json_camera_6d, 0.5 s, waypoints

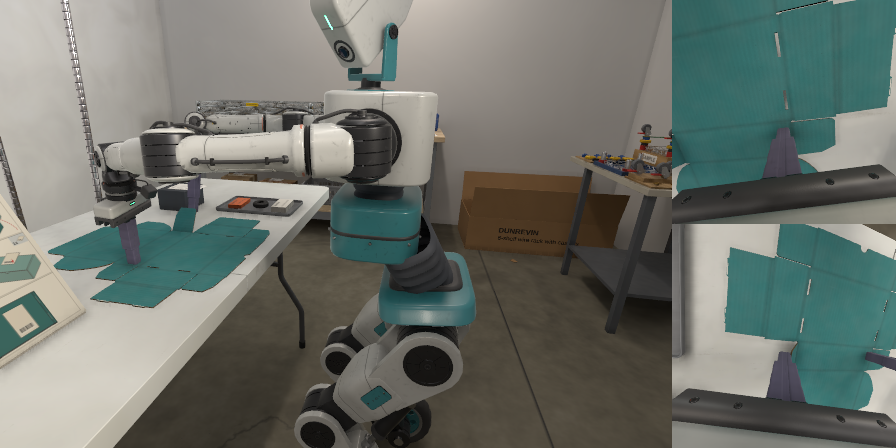R -443 -50 1176, -7 99 8, -19 7 -98, 0. L -501 85 940, -7 90 44, -21 42 -89, 0. Base. Camera 1157, 2 -94 -33
{"right": {"position": [-0.443, -0.050, 1.176], "rotation": [0.979, 0.084, -0.185, -0.191, 0.068, -0.979], "gripper": 0.000}, "left": {"position": [-0.501, 0.085, 0.940], "rotation": [0.976, 0.153, -0.156, -0.207, 0.417, -0.885], "gripper": 0.000}, "base": [0.000, 0.000, 0.000]}

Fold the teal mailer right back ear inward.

{"right": {"position": [-0.458, -0.008, 1.117], "rotation": [0.979, 0.082, -0.189, -0.181, -0.100, -0.978], "gripper": 0.000}, "left": {"position": [-0.499, 0.094, 0.945], "rotation": [0.976, 0.149, -0.158, -0.207, 0.420, -0.883], "gripper": 0.000}, "base": [0.000, 0.000, -0.001]}
